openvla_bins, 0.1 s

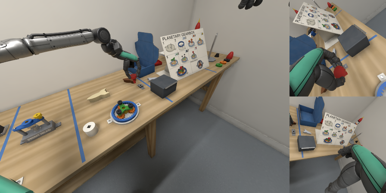R 238 -188 188, 6 75 66, 9 -66 74, 96, tips 15 -12 123, 21 106 124, 4 106 125, -13 107 122, -28 104 102. L -61 -116 522, 6 75 66, -80 43 -41, 30, tips 15 -23 124, 24 -66 125, 6 -69 125, -9 -41 57, -21 -41 52. Base. Camera 386, -7 -75 -66

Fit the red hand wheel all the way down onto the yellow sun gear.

128 128 128 128 128 128 255 128 128 128 128 128 128 128 128 128 128 128 128 128 128 128 123 137 115 128 128 128 38 128 128 128 128 128 128 128 128 128 128 128 128 128 128 128 128 128 128
